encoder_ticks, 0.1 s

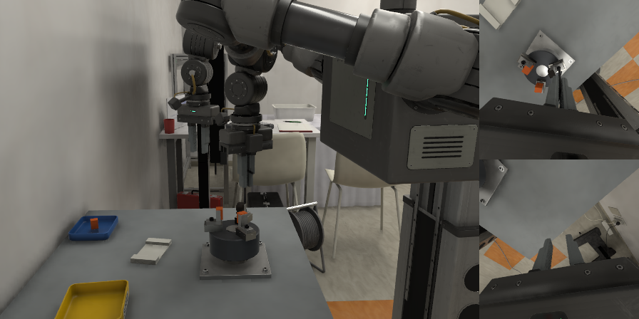R joints 124 51 -128 127 -69 11 107, 420 -350 201, 0 0 -100, 82 -57 0, 26. L joints 108 -18 -100 108 -70 11 147, 326 -98 179, 0 -1 -100, -93 -36 0, 4. Torso joints 724. Base. Camera 460 784 457, -13 -96 -25, -99 13 0
3464,2623,593,3498,1258,2171,3261,26,3276,1848,915,3279,1250,2178,3724,4,724,0,0,2048

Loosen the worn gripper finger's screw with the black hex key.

3464,2624,593,3497,1258,2170,3260,26,3307,1846,884,3279,1298,2195,3353,0,724,0,0,2048
